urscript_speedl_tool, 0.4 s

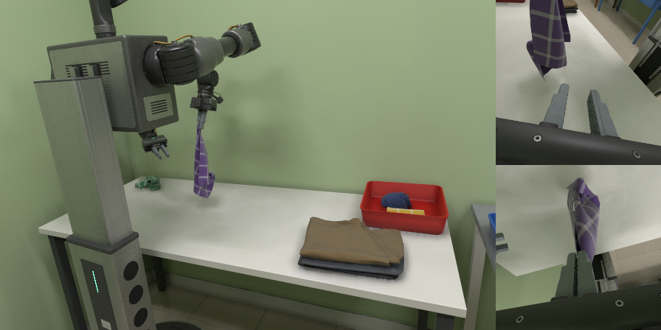R -227 267 1465, -23 94 -25, 84 6 -55, 2. L -428 406 1546, 54 47 -70, -80 3 -60, 27. Base. Camera 636, -2 30 95, 100 8 0

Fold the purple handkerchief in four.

speedl(in_tool([-0.003, 0.001, -0.002, -0.02, 0.03, -0.06]), a=5) # right
rq_move(255) # right
speedl(in_tool([-0.003, -0.001, 0.003, 0.02, 0.03, -0.01]), a=5) # left
rq_move(193) # left
set_base([0.000, 0.000, 0.000])
